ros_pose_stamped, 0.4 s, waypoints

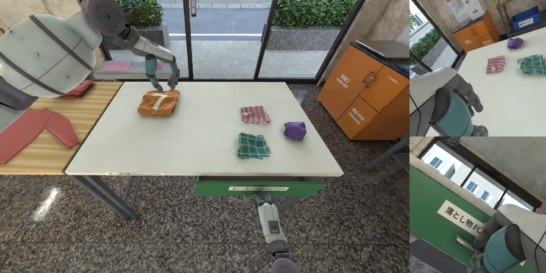R 468 -224 684, 75 0 -67, 67 0 75, 1, tips 22 49 153, 30 71 155, 7 71 155. L 761 148 1061, 0 0 -100, -57 82 0, 27, tips 21 -34 153, 30 -82 154, 5 -82 154. Base. Head 0 48. Camera 222 0 1374, 67 0 -74, 0 -100 0
right_pose: {position: {x: 0.4675, y: -0.2243, z: 0.6838}, orientation: {x: 0.647, y: 0.644, z: 0.288, w: 0.289}}
right_gripper: {position: 0.0012}
right_thumb: {thumb_x: 0.0216, thumb_y: 0.0490, thumb_z: 0.1526}
right_index: {index_x: 0.0295, index_y: 0.0705, index_z: 0.1547}
right_middle: {middle_x: 0.0066, middle_y: 0.0706, middle_z: 0.1553}
left_pose: {position: {x: 0.7605, y: 0.1483, z: 1.0609}, orientation: {x: 0.296, y: -0.955, z: 0.000, w: 0.001}}
left_gripper: {position: 0.0273}
left_thumb: {thumb_x: 0.0214, thumb_y: -0.0340, thumb_z: 0.1532}
left_index: {index_x: 0.0296, index_y: -0.0817, index_z: 0.1543}
left_middle: {middle_x: 0.0054, middle_y: -0.0817, middle_z: 0.1541}
base: {forward: 0.0000, left: 0.0000, turn_left: 0.000}
head: {pan: 0.003, tilt: 0.838}

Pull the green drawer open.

right_pose: {position: {x: 0.4278, y: -0.2233, z: 0.6859}, orientation: {x: 0.647, y: 0.644, z: 0.289, w: 0.290}}
right_gripper: {position: 0.0000}
right_thumb: {thumb_x: 0.0246, thumb_y: 0.0771, thumb_z: 0.1406}
right_index: {index_x: 0.0289, index_y: 0.0479, index_z: 0.1445}
right_middle: {middle_x: 0.0068, middle_y: 0.0562, middle_z: 0.1483}
left_pose: {position: {x: 0.7590, y: 0.1485, z: 1.0621}, orientation: {x: 0.296, y: -0.955, z: 0.000, w: 0.001}}
left_gripper: {position: 0.0275}
left_thumb: {thumb_x: 0.0214, thumb_y: -0.0338, thumb_z: 0.1531}
left_index: {index_x: 0.0296, index_y: -0.0819, index_z: 0.1544}
left_middle: {middle_x: 0.0054, middle_y: -0.0817, middle_z: 0.1540}
